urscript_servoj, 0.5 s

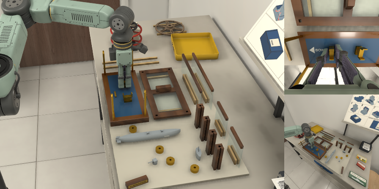R joints -85 104 83 113 74 90 -27, 621 198 59, 0 -1 -100, -3 -100 1, 20. Torso joints 565. Base. Camera 458 -913 891, 16 76 -62, 98 -20 0
servoj([-1.4867, 1.8085, 1.4567, 1.9790, 1.3001, 1.5758, -0.4797])
rq_move(212)
set_torso([0.565])
set_base([0.000, 0.000, 0.0000])

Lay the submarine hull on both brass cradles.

servoj([-1.4149, 1.8911, 1.3650, 2.0018, 1.1895, 1.6110, -0.6013])
